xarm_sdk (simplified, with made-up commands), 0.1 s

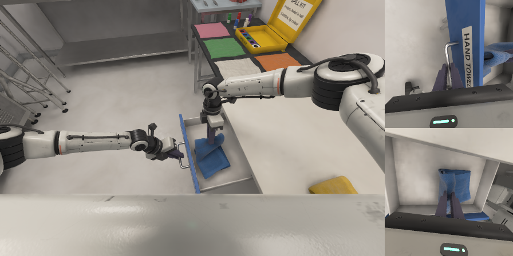R 438 -84 776, -26 -5 -97, -94 -21 26, 10. L 393 63 692, 11 -49 -87, 20 -84 50, 12. Base. Head 0 57. Camera 139 0 1348, 54 0 -84, 0 -100 0
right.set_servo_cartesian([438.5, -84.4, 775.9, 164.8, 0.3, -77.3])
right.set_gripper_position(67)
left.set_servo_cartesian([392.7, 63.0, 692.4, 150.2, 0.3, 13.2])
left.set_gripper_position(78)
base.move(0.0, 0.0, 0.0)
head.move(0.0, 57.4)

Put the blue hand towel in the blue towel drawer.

right.set_servo_cartesian([460.9, -79.3, 755.2, 165.2, 0.2, -77.3])
right.set_gripper_position(38)
left.set_servo_cartesian([393.7, 63.4, 692.3, 150.1, -0.1, 12.7])
left.set_gripper_position(0)
